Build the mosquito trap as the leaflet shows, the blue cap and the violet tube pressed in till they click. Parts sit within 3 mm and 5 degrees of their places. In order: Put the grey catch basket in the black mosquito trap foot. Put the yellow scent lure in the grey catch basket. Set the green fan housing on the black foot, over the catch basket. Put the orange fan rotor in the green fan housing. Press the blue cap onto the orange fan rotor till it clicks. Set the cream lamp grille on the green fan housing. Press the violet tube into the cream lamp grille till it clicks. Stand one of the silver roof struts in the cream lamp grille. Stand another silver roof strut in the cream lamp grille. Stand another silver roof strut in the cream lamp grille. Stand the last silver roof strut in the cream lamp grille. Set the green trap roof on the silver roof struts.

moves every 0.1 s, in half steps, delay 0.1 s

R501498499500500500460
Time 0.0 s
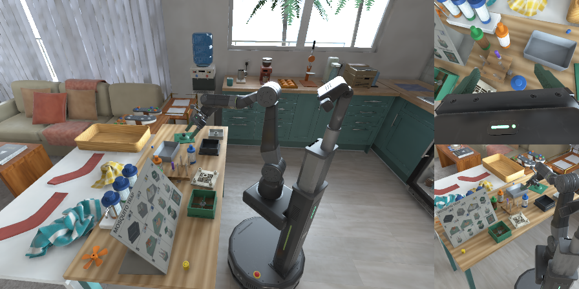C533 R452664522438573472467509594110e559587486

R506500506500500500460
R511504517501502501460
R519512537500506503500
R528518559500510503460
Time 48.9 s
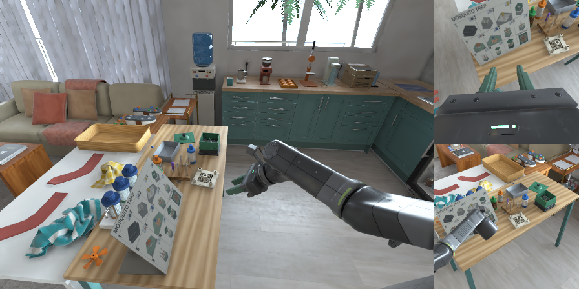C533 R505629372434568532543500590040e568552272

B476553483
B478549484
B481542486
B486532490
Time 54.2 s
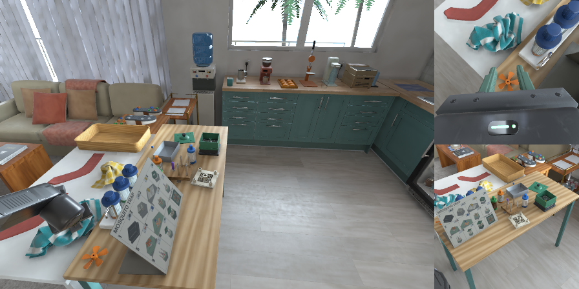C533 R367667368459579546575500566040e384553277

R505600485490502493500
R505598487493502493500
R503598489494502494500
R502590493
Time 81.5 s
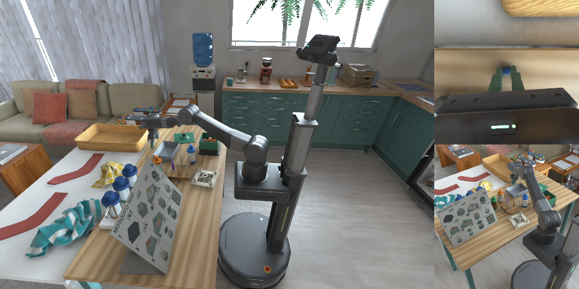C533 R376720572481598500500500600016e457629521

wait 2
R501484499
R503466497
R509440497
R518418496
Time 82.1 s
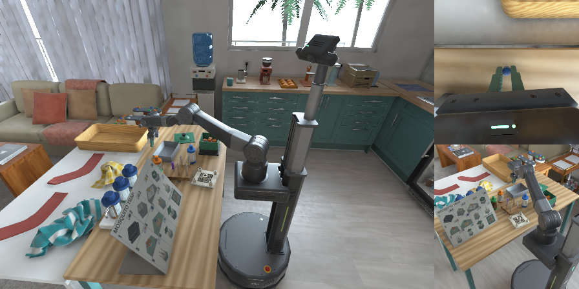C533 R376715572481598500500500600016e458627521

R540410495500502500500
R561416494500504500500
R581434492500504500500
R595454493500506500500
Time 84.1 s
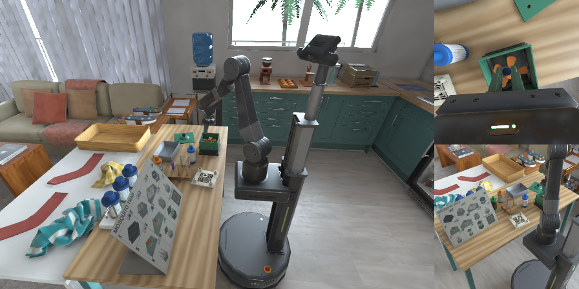C533 R479685565481598506532500595016e521560507

R530524497
R510526499501500499500
R501516499
hold
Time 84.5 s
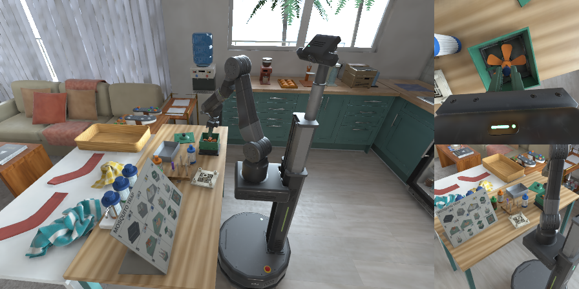C533 R484691565483598506534500594016e522561508

R500500497
hold
hold
hold
hold
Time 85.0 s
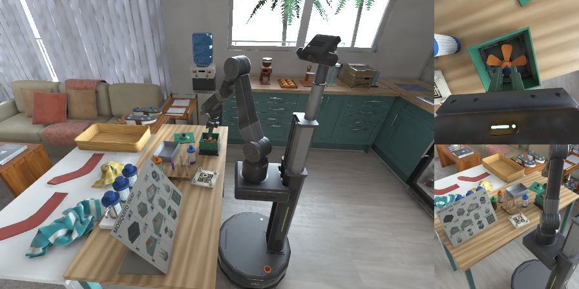C533 R484691564483598506534500594016e521561509

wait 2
R499508499
R499516499
R500518497
R500518497
R500516497
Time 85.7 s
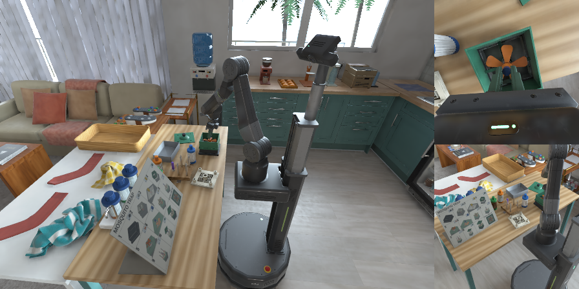C533 R484694565483598506534500594016e520562511

R500512497
R501506499
hold
hold
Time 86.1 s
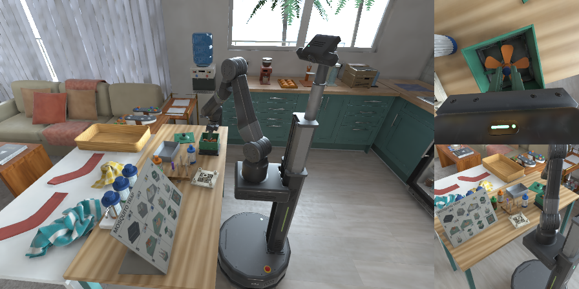C533 R484697564483598506534500594016e518563512

hold
R500504497
R500510497
R499516499
R499522499
R499528499
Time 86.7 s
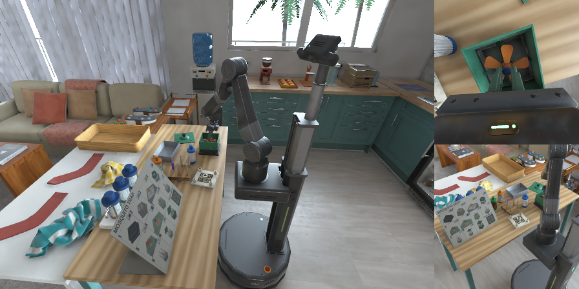C533 R484697564482598507534500594016e518563513

R499530499
hold
hold
R501514499
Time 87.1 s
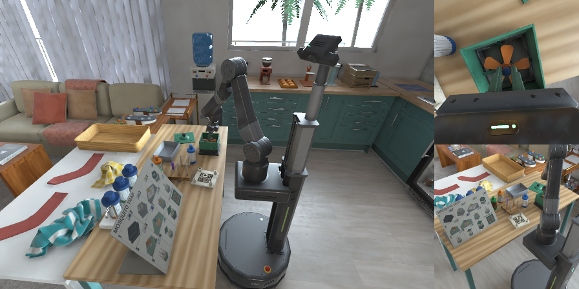C533 R484698564482598507534500594016e517564513

R501506499
R501496499
R501486499
hold
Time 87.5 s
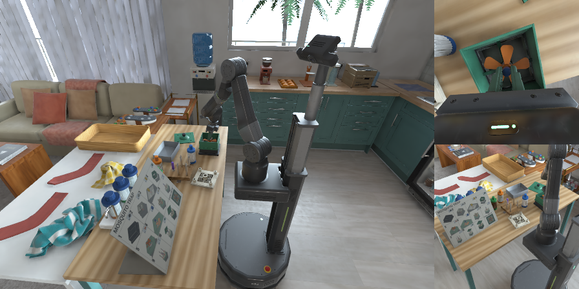C533 R484698564482598506534500594016e518564513

R502492496
hold
R501498499
hold
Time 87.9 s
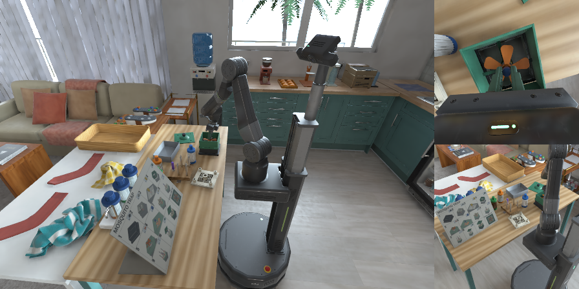C533 R484696564483598506534500594016e518563512

hold
R500502497
R500508497500500500513
hold
hold
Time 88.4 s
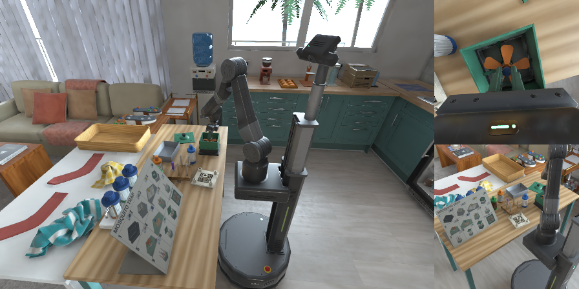C533 R484697564483598506534500594016e518563513

hold
hold
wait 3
R501486499
R502470496500500500521
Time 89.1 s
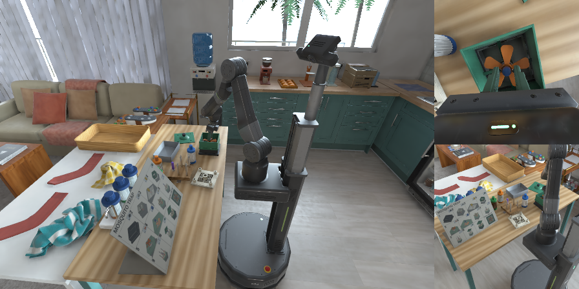C533 R484697564483598506534500594029e518563513

R500452489501496501500
R498442480501490504500
R498454463503482509500
R497474448503476511500
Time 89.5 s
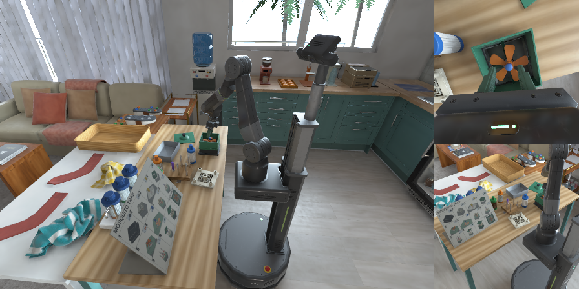C533 R484688562481598506531500595050e523559506

R493488438502470514500
R492494433502466514500
R493496429501466516500
R495496431500468517500
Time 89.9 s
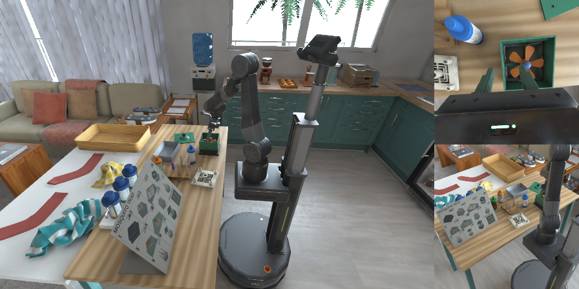C533 R482684550470595503509500600050e530556497

R493496432498468516500
R493496432497466514500
R495496433497466514500
R496496435497466514500
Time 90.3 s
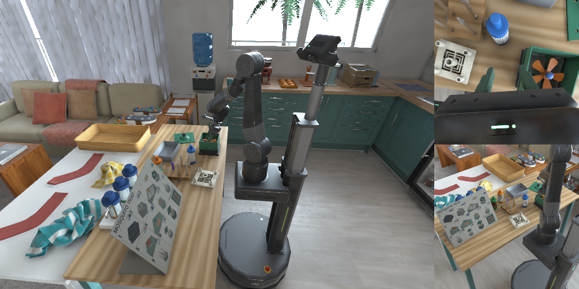C533 R481683534460591493484500599050e535554492

R496496435495466513500
R496496435493466513500
R496496435493466513500
R497496436494466511500
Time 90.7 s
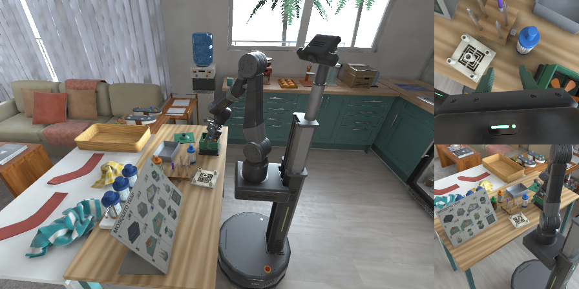C533 R480683520454586479459500591050e537553490

R499496438493464510500
R499498441491464511500
R499500441490466510500
R500502439490466510500
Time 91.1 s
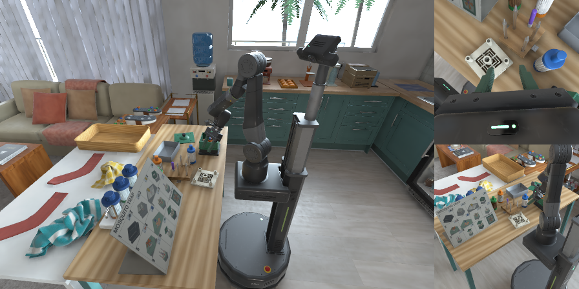C533 R479682506455581463436500577050e535554490

R500508439490466510500
R502518441490466507500
R501538443490468507500
R501558449490470507500
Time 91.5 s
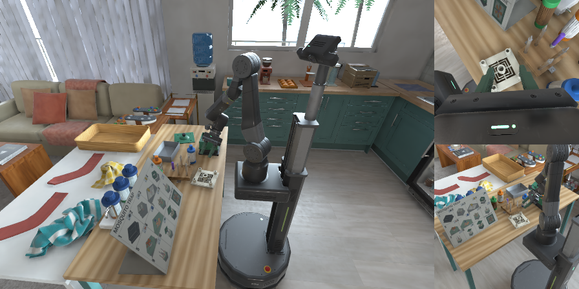C533 R479684493462575446418500558050e528555494

R499572465493480504500
R501578480496488501500
R503562492
R503538497
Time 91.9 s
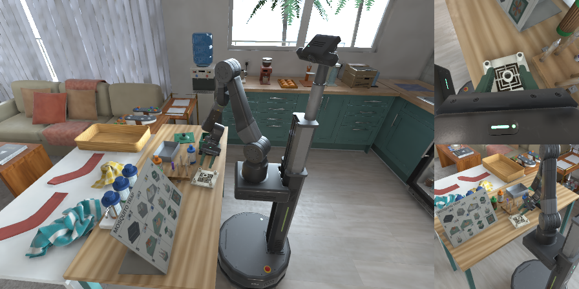C533 R479699485469570436410500543050e507566506

R501516499
hold
hold
hold
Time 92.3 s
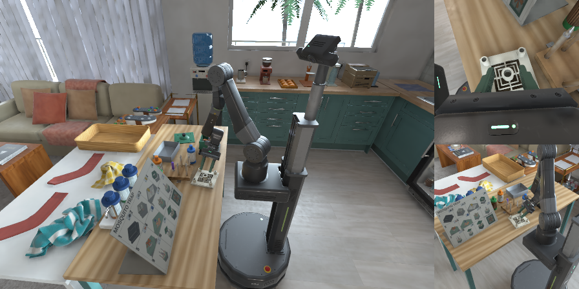C533 R479705485469570436410500543050e501570510

R502508496
R500520492
R496534490
R495540489
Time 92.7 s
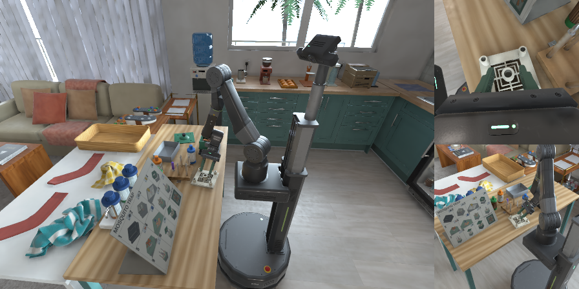C533 R479708483470570436410500543050e499572512

R496536493
R500526497
R501512499
hold
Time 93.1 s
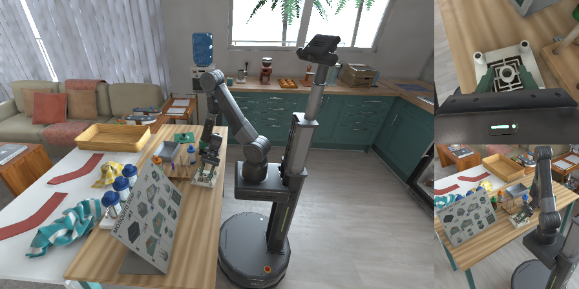C533 R478715482470570436410500543050e491579516

hold
R501500499500500500495
hold
hold
hold
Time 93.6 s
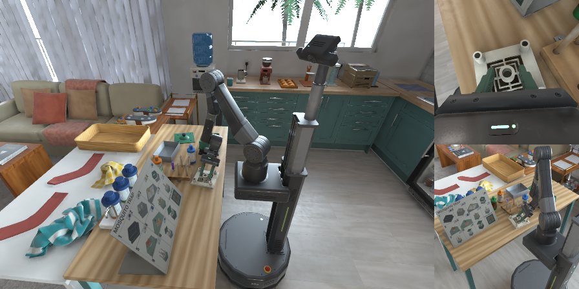C533 R478715482470570436410500543045e490580517

R501498499500500500495
hold
R501500499500500500495
hold
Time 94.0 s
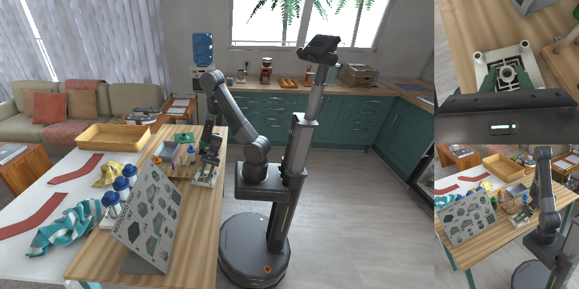C533 R478715482470570436410500543035e490579517

R500498500500500500495
R501498499
R501500499500500500495
hold
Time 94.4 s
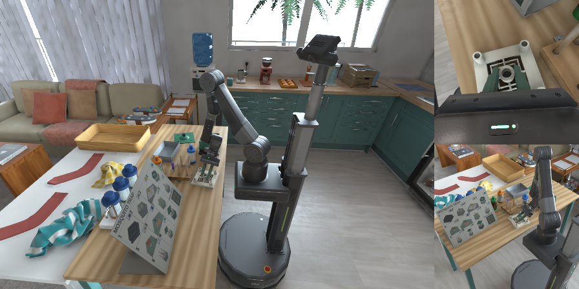C533 R478715482470570436410500543029e490579517

R501500499500500500495
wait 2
R501486499
R501468501
R506444506500506500500
R511424514500514500500
